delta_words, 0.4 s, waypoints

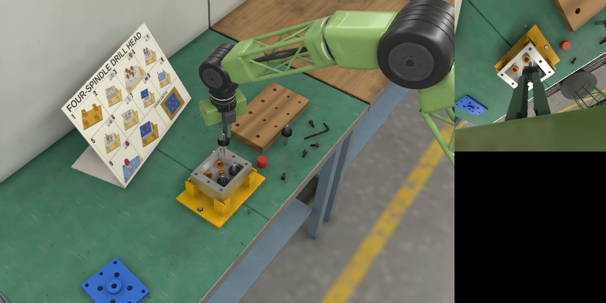R -8 1019 939, 1 100 0, 90 0 44, 11. Base. Camera 1202, 0 75 66, 100 0 0

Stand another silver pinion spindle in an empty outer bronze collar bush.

R left 11 down 29 near 3 tipaway 0 close 11 B500500500
